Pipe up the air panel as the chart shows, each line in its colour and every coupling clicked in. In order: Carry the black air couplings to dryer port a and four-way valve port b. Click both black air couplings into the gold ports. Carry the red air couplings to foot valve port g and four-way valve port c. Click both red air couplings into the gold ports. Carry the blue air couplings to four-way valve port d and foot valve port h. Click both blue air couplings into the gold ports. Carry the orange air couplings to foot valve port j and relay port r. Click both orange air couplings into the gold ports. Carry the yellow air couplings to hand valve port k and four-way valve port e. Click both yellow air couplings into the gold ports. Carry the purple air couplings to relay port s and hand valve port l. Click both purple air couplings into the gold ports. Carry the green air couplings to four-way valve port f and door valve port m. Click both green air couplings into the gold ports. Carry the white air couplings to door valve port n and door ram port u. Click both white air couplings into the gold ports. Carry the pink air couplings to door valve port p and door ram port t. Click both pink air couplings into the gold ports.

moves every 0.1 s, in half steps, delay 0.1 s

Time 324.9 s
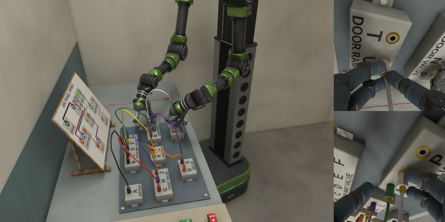C533 R465682512517587454578517560041t500471645i512529647m488529647e510627624 L496682518467586538408480466000t500505643i512487647m488493647e587632568

R503498503491506511500i500499500
R504498502492506509500m500499500
hold
hold
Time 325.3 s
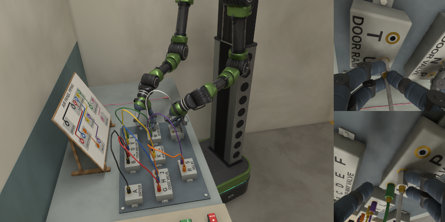C533 R465682512512586451579522558040t500471645i512528647m488528647e511628625 L496682518467586538408480466000t500505643i512487647m488493647e587632568

hold
hold
R504500502t500505500m500495500 L497496497t500478486i500528487m500522487
R508500504 L497492497t500492495i500515493m500509494
R514500504t500505500m500495500 L499492498t500509501i500500498m500493498
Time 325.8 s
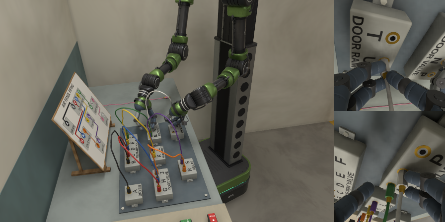C533 R465682512512586450579523557039t500471645i512528647m488528647e511628626 L496682518467586538408480466000t500505643i512487647m488493647e587632568

R514498507t500505500m500501500 L502490499t500515503i500494499m500488500
R510490515t500501500i500499500m500499500 L508484491t500517503i500494499m500487500
R502482527t500512496i500489498m500490497 L519478482t500511502m500489500
R493472545t500502500i500497500m500496500 L525466464498500501500t500504500i500498500m500496500
